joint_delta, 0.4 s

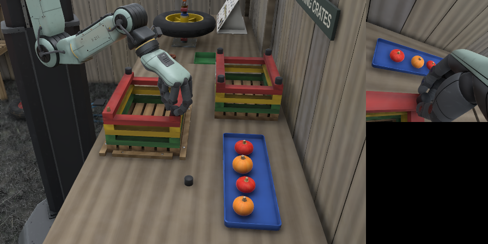R joints -35 -1 121 -2 -83 3, 460 278 1009, 0 0 -100, 85 52 0, 15, tips 19 38 148, 31 71 150, 8 72 149, -13 51 67. Torso joints 792. Base. Camera 1262 -60 1483, -78 35 -52, 41 91 0

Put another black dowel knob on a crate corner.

R500499499500502500502t500499500i500501500m500501500r500500500 B500500500
